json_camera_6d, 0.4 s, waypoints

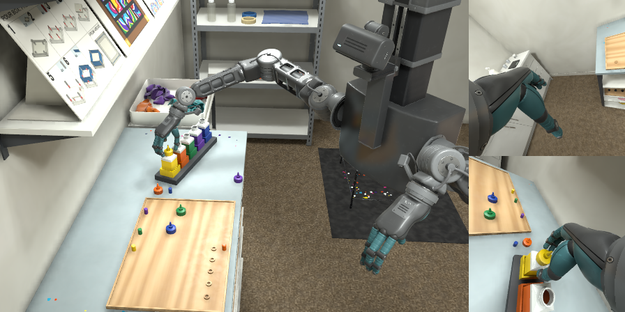R -257 -22 1841, 0 86 52, -76 34 -56, 50, tips 15 14 124, 24 79 125, 7 79 125, -10 40 66. L 325 205 1021, 0 84 54, 81 -31 49, 96, tips 15 12 123, 21 -106 124, 4 -106 125, -13 -107 122. Base. Camera 1103, 0 -84 -54
{"right": {"position": [-0.257, -0.022, 1.841], "rotation": [0.652, 0.390, -0.650, -0.758, 0.339, -0.557], "gripper": 0.050, "thumb": [0.015, 0.014, 0.124], "index": [0.024, 0.079, 0.125], "middle": [0.007, 0.079, 0.125], "ring": [-0.010, 0.040, 0.066]}, "left": {"position": [0.325, 0.205, 1.021], "rotation": [-0.582, -0.438, 0.685, 0.813, -0.310, 0.492], "gripper": 0.096, "thumb": [0.015, 0.012, 0.123], "index": [0.021, -0.106, 0.124], "middle": [0.004, -0.106, 0.125], "ring": [-0.013, -0.107, 0.122]}, "base": [0.000, 0.000, 0.000]}

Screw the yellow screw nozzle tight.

{"right": {"position": [-0.257, -0.022, 1.840], "rotation": [0.993, 0.063, -0.101, -0.119, 0.509, -0.853], "gripper": 0.050, "thumb": [0.015, 0.015, 0.124], "index": [0.024, 0.080, 0.125], "middle": [0.007, 0.079, 0.125], "ring": [-0.010, 0.040, 0.066]}, "left": {"position": [0.325, 0.205, 1.021], "rotation": [-0.582, -0.438, 0.685, 0.813, -0.310, 0.492], "gripper": 0.096, "thumb": [0.015, 0.012, 0.123], "index": [0.021, -0.106, 0.124], "middle": [0.004, -0.106, 0.125], "ring": [-0.013, -0.107, 0.122]}, "base": [0.000, 0.000, 0.000]}
